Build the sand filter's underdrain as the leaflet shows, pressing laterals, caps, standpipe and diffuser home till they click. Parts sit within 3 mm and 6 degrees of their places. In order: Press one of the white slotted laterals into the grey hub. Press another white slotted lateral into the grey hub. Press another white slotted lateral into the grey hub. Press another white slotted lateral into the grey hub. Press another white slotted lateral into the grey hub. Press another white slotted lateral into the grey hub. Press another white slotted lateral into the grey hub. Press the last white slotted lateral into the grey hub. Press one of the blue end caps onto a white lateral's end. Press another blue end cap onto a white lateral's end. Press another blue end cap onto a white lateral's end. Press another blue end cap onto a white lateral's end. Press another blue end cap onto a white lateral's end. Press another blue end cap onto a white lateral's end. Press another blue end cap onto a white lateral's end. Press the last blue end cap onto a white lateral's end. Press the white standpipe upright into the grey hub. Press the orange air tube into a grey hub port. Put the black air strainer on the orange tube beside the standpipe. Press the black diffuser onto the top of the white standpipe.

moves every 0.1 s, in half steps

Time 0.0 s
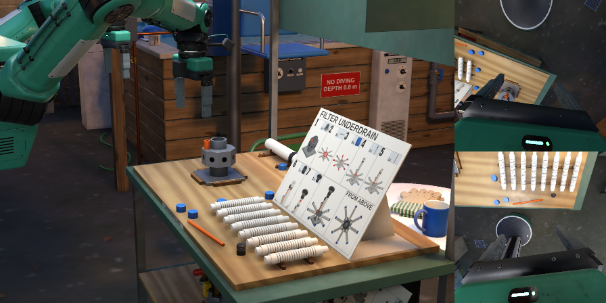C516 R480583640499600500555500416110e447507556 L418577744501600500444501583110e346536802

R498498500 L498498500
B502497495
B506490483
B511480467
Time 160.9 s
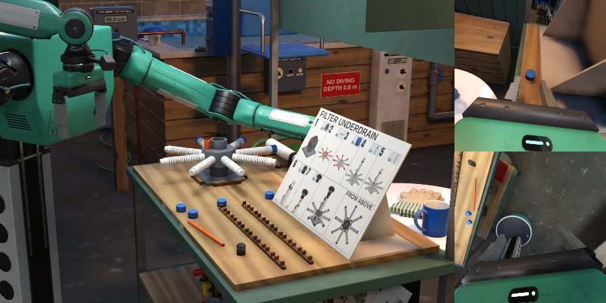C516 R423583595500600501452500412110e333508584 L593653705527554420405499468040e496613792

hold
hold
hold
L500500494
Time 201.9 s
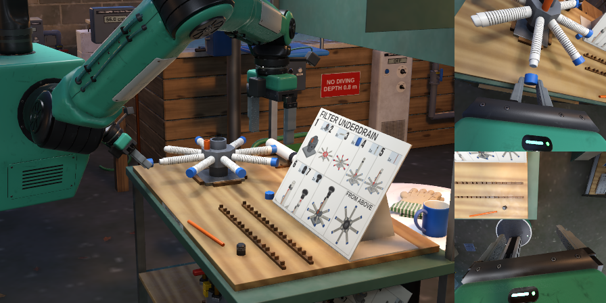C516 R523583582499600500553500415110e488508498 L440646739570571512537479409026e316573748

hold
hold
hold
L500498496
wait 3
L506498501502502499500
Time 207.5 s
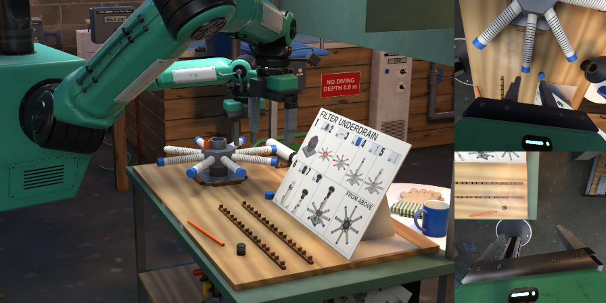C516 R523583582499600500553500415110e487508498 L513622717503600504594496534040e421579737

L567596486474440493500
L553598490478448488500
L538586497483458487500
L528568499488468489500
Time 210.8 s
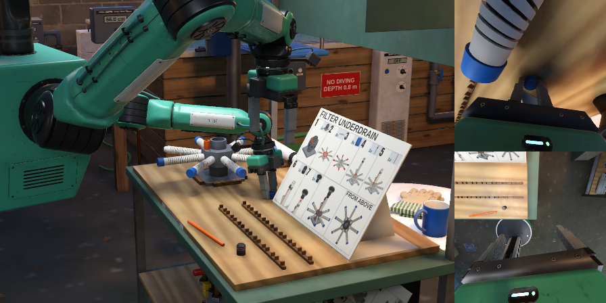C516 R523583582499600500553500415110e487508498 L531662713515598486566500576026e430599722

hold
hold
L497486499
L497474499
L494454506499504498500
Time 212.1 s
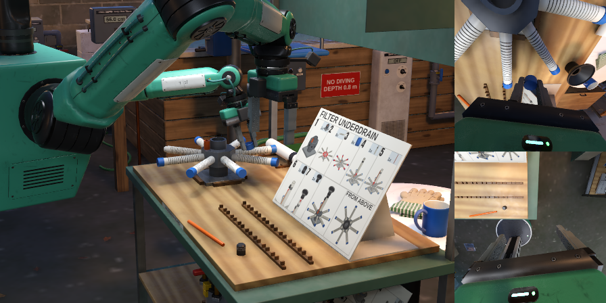C516 R523583582499600500553500415110e487508498 L515628736529595485593476529026e406587744

L418440580506554472500
L410454578506554472500
L403464575507552470500
L397476572506550468500
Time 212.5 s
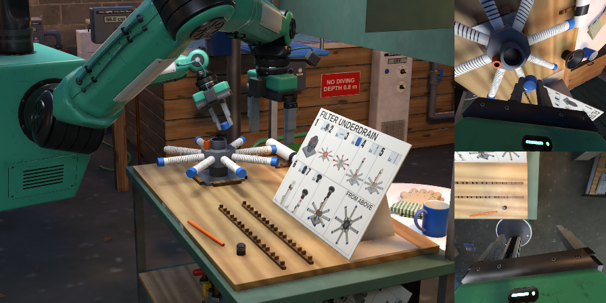C516 R523583582499600500553500415110e487508498 L496618753541588477589456490026e382586753

L393484570506548468500
L391492564505546466500
L389498560501544464500
L391506559499542461500
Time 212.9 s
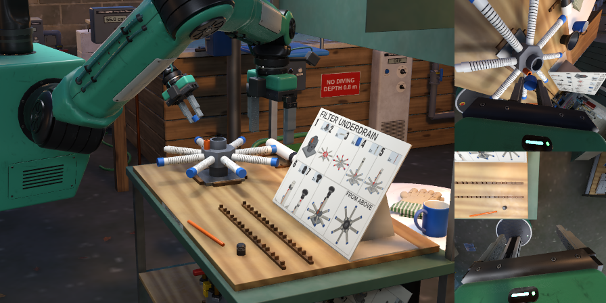C516 R522583582499600500553500415110e488508498 L476616766551579466570439463026e358588755

L391516557498540456500
L396532549495534447500
L405550541492526439500
L421570529492516434500
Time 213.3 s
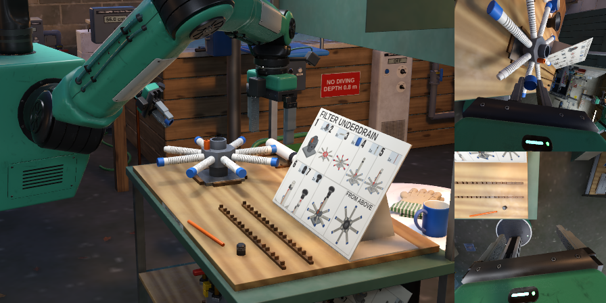C516 R522583582499600500553500415110e488508498 L451623779566553447527417451026e340593752

L440582517491506433500
L461580506494500442500
L477568498497496454500
L490546495500498469500
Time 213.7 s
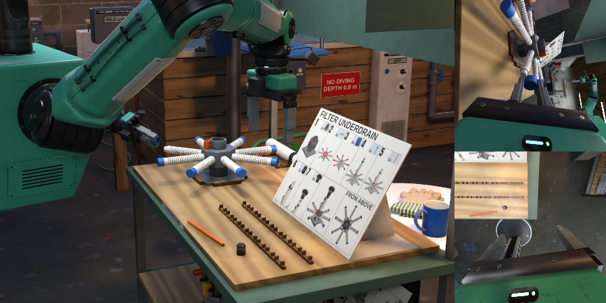C516 R522583582499600500553500415110e488508498 L441639782581518444489412454026e335607746

L496528493500498481500
L498512494501498490500
L497506495
L501500497
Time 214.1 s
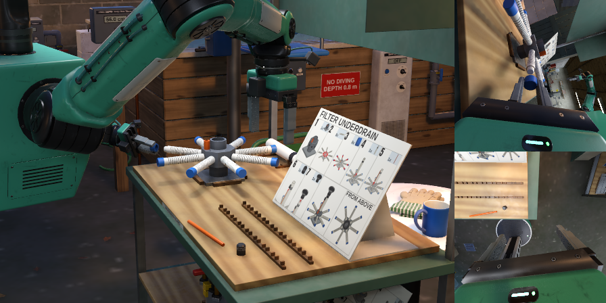C516 R522583582499600500553500415110e488508498 L440644782583511445481413454026e336612744

L504500495
L504498495
L502496496
hold
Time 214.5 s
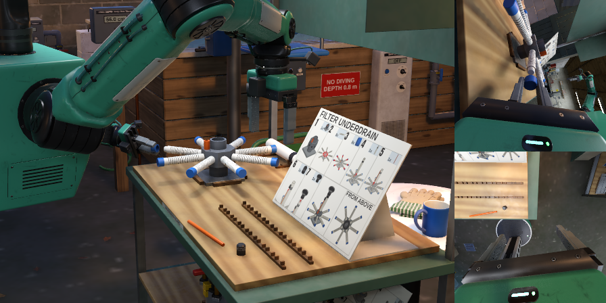C516 R523583582499600500553500415110e488508498 L441644782583511445481413454026e337612744

hold
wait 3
L501498494
hold
hold
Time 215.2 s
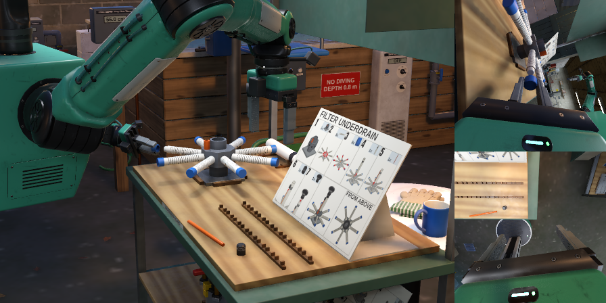C516 R522583582499600500553500415110e488508498 L441644781583511445481413454026e337612743

hold
L508498495501500497500
L516498492
L520498490499498498500
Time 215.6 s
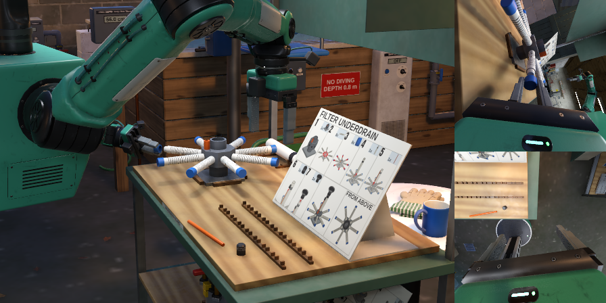C516 R522583582499600500553500415110e488508498 L443644780583510445480413454026e338613743

L518496491499498498500
L516496492
L516496492
L514500491
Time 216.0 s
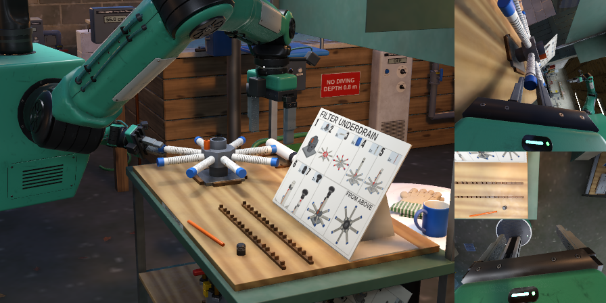C516 R522583582499600500553500415110e488508498 L448644779583509446480413455026e340614743

L512500490
L515498490
L517498489
L518498487
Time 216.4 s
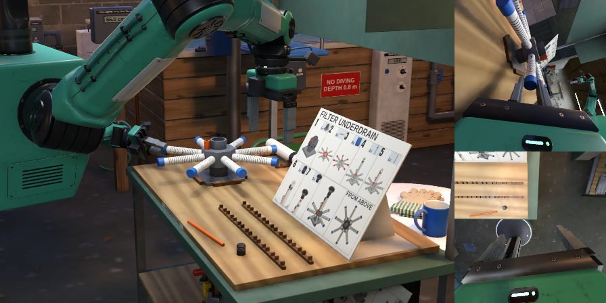C516 R522583582499600500553500415110e488508498 L450644778584509446480413454026e341615743

L523498483
L524498482
hold
L510498489
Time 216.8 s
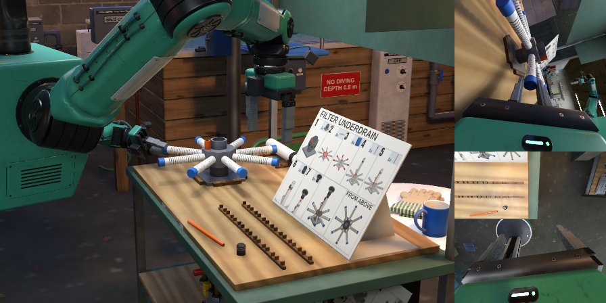C516 R522583583500600500553500415110e488508499 L450644778584509446480413454026e341615743

L497498495
L493498497
L492498498
L492498498
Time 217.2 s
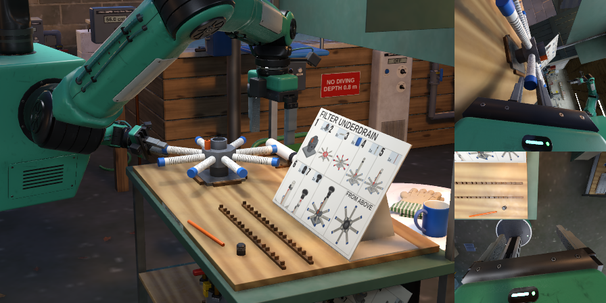C516 R523583582499600500553500415110e488508498 L450644778584509446480413454026e341615743

hold
hold
hold
L500498496
L506498494499502498514
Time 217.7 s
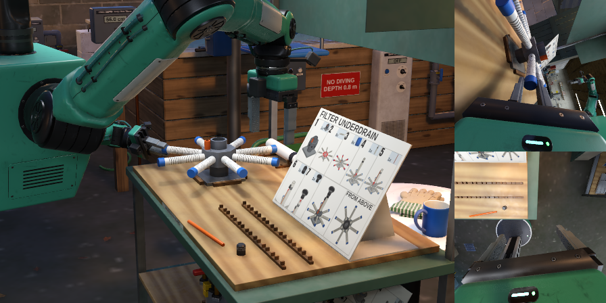C516 R523583582499600500553500415110e488508498 L450644778584510446480413454026e341615743

L506498494
hold
hold
L498496497
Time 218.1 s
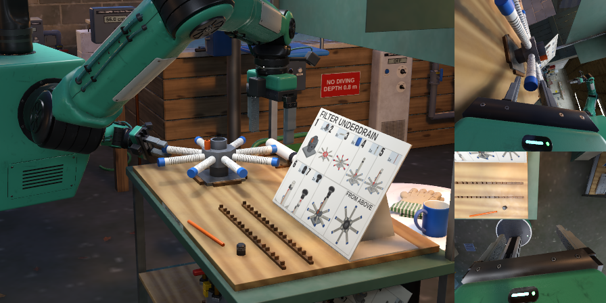C516 R523583582499600500553500415110e488508498 L451644777583509446480413455040e342616743

L489496502
L480494510
L468488518
L460478523
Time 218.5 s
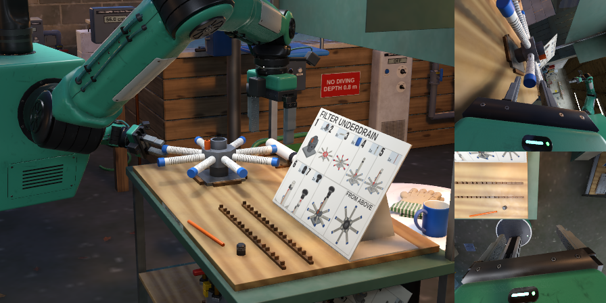C516 R522583582499600500553500415110e488508498 L448643779583509445479413455040e340614743

L468458520
L480436510
L492414503
L497404499
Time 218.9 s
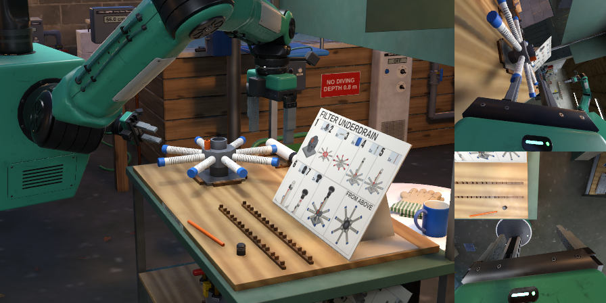C516 R522583582499600500553500415110e488508498 L443631783583509445480413455040e335608745

L499410498
L499424498
L499448498
L499468498
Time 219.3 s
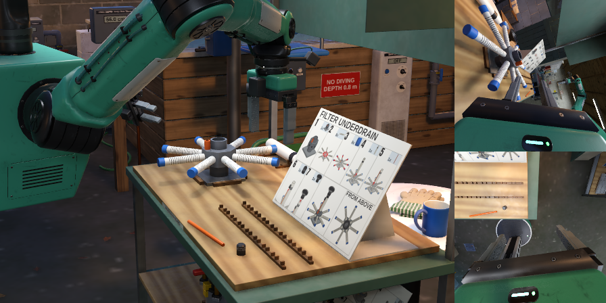C516 R522583582499600500553500415110e488508498 L443615783583509445480413455040e331601747

L501484497
hold
L498498497
hold
hold
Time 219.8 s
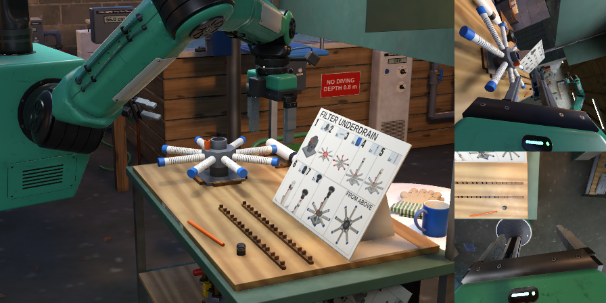C516 R522583582499600500553500415110e488508498 L443613783583509445479413455040e331600747

hold
B503501496
B511505484
B523509468
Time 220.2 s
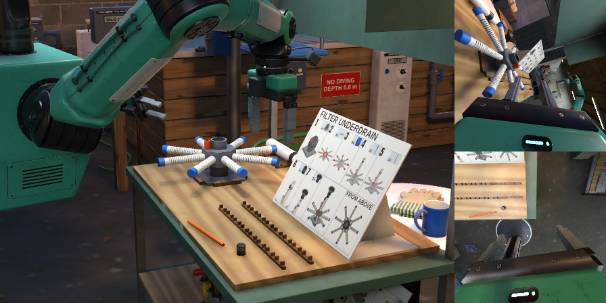C516 R523582579500600500550500413110e487508498 L450612783582509443478413455040e335600750

B534513453
B543516441
B547518434
B548518433
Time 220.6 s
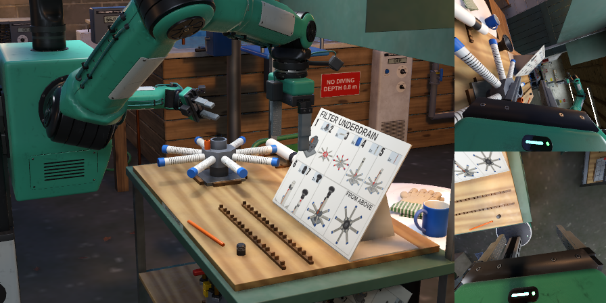C516 R531583572499600500536500407110e481508496 L490614784572509431472413460040e373601769

B545517437
B538514446
B528511459
B517507475
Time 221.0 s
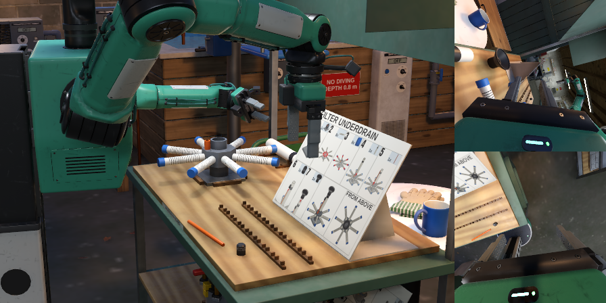C516 R537583561499600500520500402110e474508494 L532614776559509419465413465040e412600782

hold
hold
hold
hold
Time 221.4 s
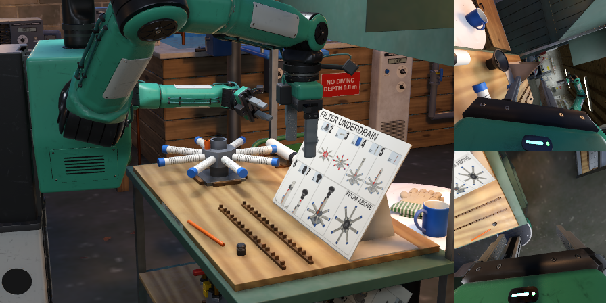C516 R535583560500600500519500402110e473508494 L532613776558509419464413465040e416600783

hold
hold
hold
hold
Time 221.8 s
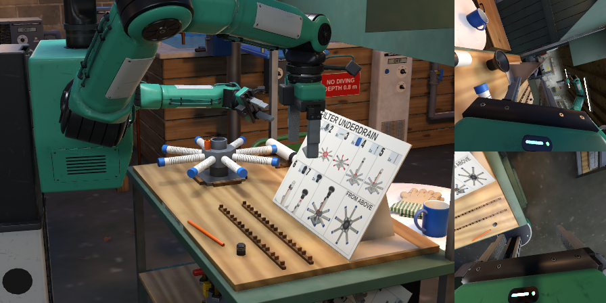C516 R536583560499600500519500402110e473508494 L533613776558509419465413465040e416600782

hold
hold
L506500502503494502516
L514500508507488508500
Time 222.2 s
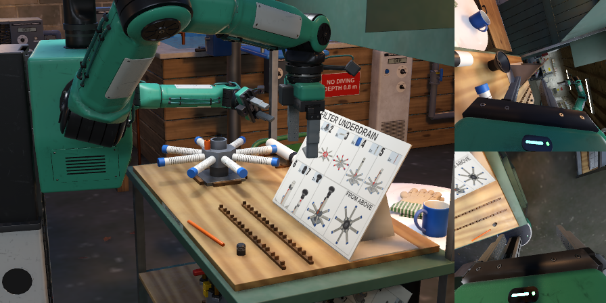C516 R536583560499600500519500402110e473508494 L534614776561511421467413463053e416600783

L524502518515478514500
L536506529522466521500
L548512539528452529500
L554516548532444534500
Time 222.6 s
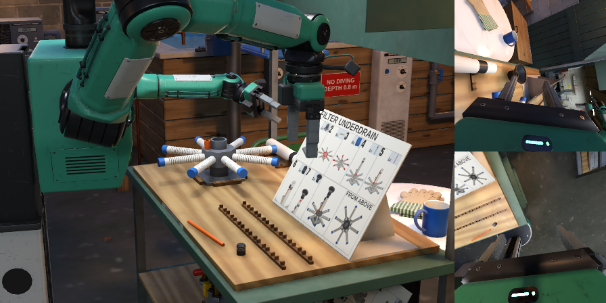C516 R536583560499600500519500402110e473508494 L543616784576535444496418443056e413593785

L547516548532442534500
L538516546530444530500
L530516543530446527500
L523516542527446528500e529466504
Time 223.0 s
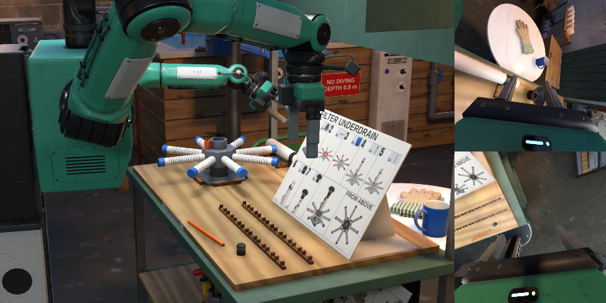C516 R536583560499600500519500402110e473508494 L551620793579560486538435434056e415584787

L520516540525444526500e543468502
L516520539527442528500e557482498
L510530540529432532500e577502490
L504538541528424533500
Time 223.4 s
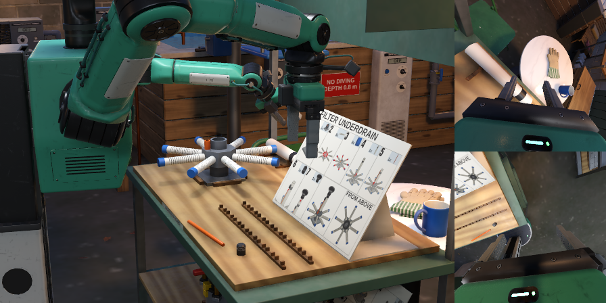C516 R536583560499600500519500402110e473508494 L555627802560574531577459451056e426580787

L496544535525418536500
L488550526522414537500
L481552516518416536500
L476550509515422534500
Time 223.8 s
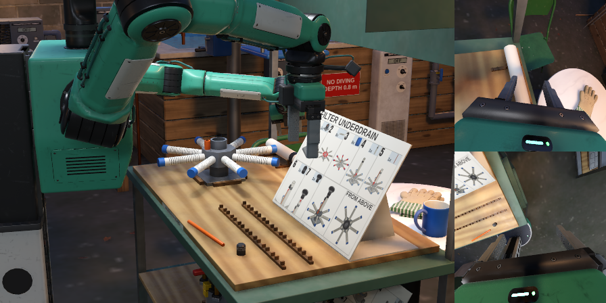C516 R536583560499600500519500402110e473508494 L552638808510577563599486502056e451587778

L476544502510434530500
L480534497506448522500
L485522496504466515500
L488512496501480508500
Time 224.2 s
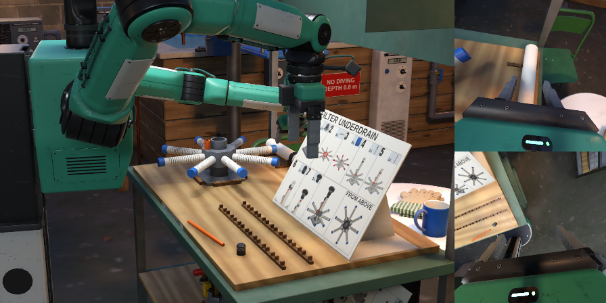C516 R536583560499600500519500402110e473508494 L549645808477573564594499534056e469591767

L492504497500490503500
hold
hold
L495504504
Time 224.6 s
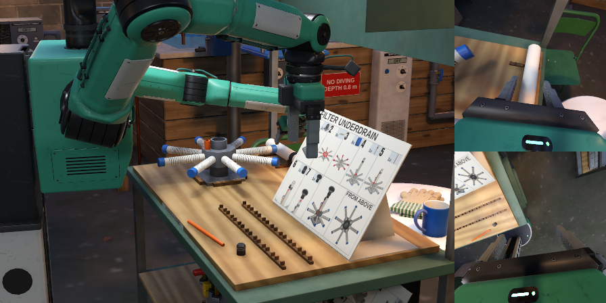C516 R536583560499600500519500402110e473508494 L549646808475573563593500537056e470592765

L492514511
L486528522500498500500
L481538528500496500500
L480540530
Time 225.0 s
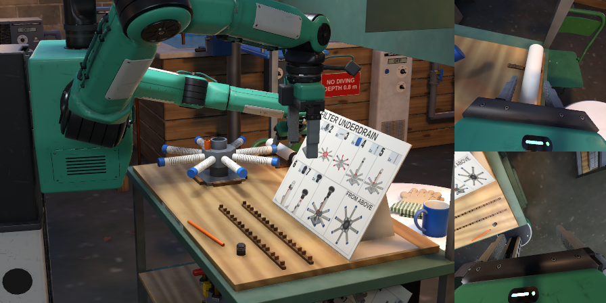C516 R536583560499600500519500402110e473508494 L546653813474573563592500539056e470594765

L483536530500498500500
L488526523
L489518514
L494508505
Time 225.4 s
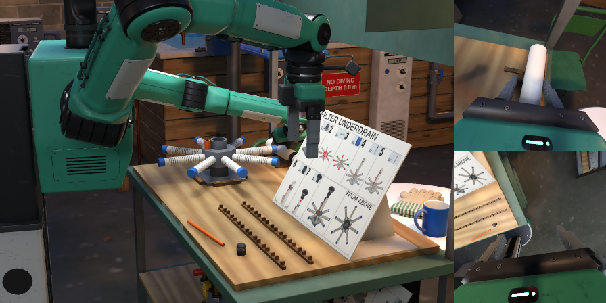C516 R536583560499600500519500402110e473508494 L544659818473573563592500539056e470596764

L496500502
hold
L498496499500500500460
L498496499500500500460
L498498499500500500460
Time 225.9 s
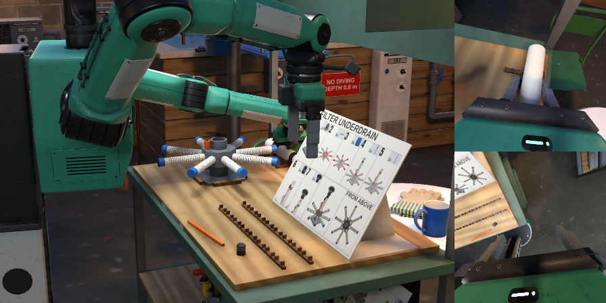C516 R536583560499600500519500402110e473508494 L544659818473573563592500539045e470596764

L492500497500500500461
hold
hold
L492488497
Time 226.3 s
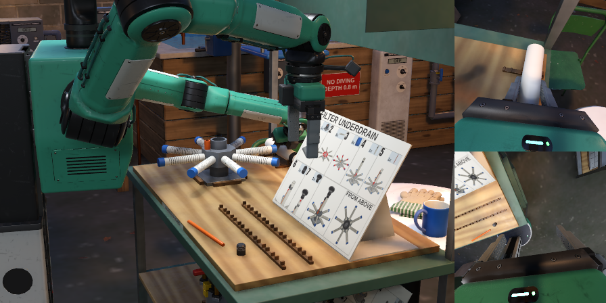C516 R536583560499600500519500402110e473508494 L545658818474573563592500538039e470596764

L492476497
L492452497
L494432495497502498500
L485418484487508490500
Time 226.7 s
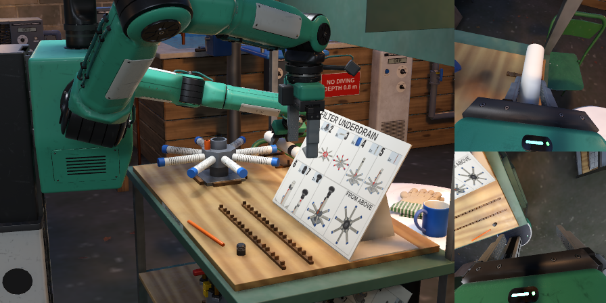C516 R536583560499600500519500402110e473508494 L543650817475574563592500538039e466592768

L473410472476514485500
L460402463468520479500
L455394454461522476500
L449392444455520474500
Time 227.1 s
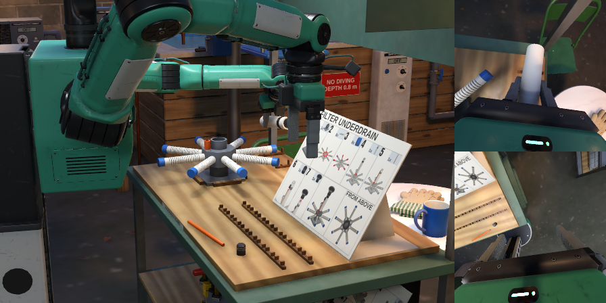C516 R536583560499600500519500402110e473508494 L538632811491586551596494527039e446584781

L444398435448518476500e404458535
L433410422440516480500e407460528
L424422411434512485500
L414442398427510490500
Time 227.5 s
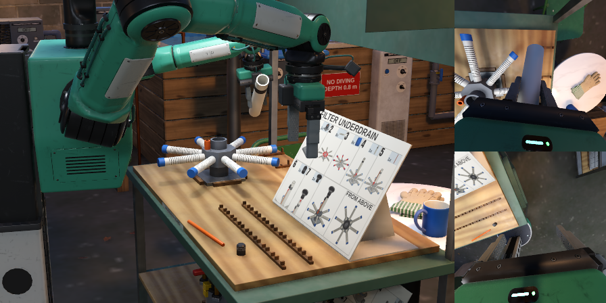C516 R536583560499600500519500402110e473508494 L522610794512599508597486519039e425576787

L409460392424510495500
L407476390421512498500
L410488393422516501500
L425498406432516504500
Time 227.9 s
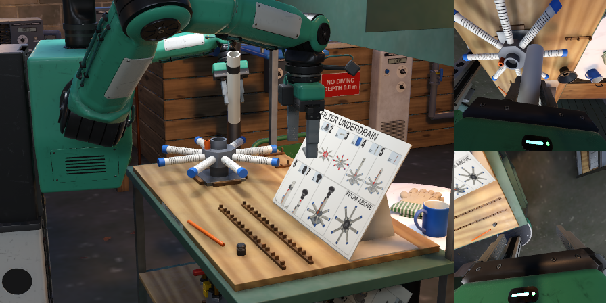C516 R536583560499600500519500402110e473508494 L503605771512588454599494514039e405570788

L441502426445514504500
L460502447462510501500
L474502468476506502500
L484500481486504502500
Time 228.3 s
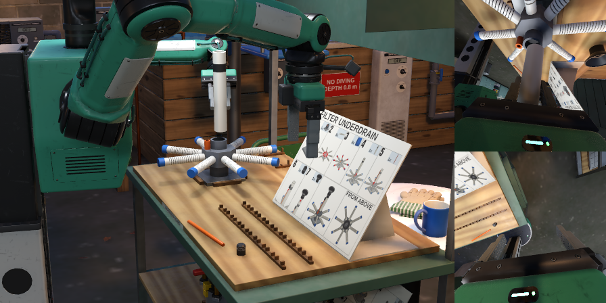C516 R536583560499600500519500402110e474508494 L494606760505571429600499507039e398567788

L491500488
L495502494497500500500
L497502498
L498502499
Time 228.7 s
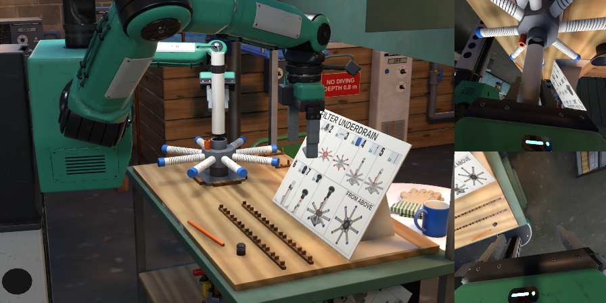C516 R536583560499600500519500402110e474508494 L493607758504568427600500506039e398567788

hold
hold
hold
L498502496
L498508493
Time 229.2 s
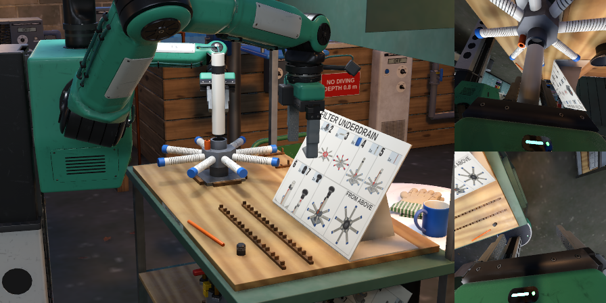C516 R536583560499600500519500402110e474508494 L493608758505568427600500506039e398567788

L498512493
L499512494
L498512496
L498514496
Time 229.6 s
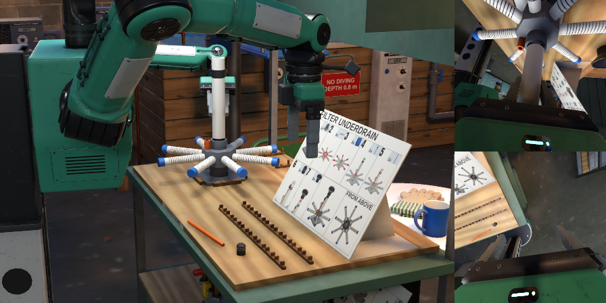C516 R536583560499600500519500402110e474508494 L493611757504568427600500506039e398568788

L497512498
L498512499
L498516499
L498522499
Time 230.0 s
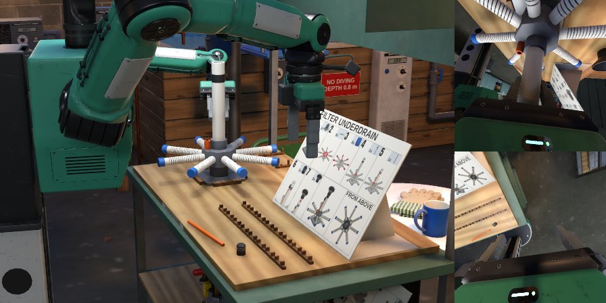C516 R536583560499600500519500402110e474508494 L493614757505568427600500506039e398568788

L498524499
L497524498
L498524493
L499524492
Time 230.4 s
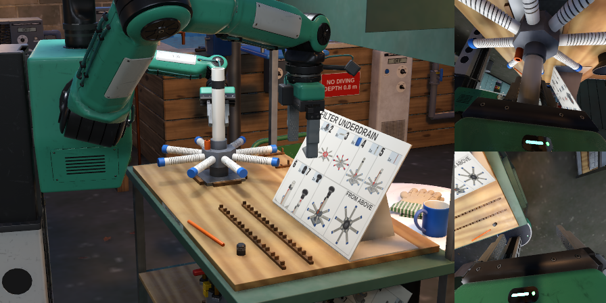C516 R536583560499600500519500402110e474507494 L493619757505568427600500506039e399569788

L499528492500500500500
L499528492
L498516496
L498504499
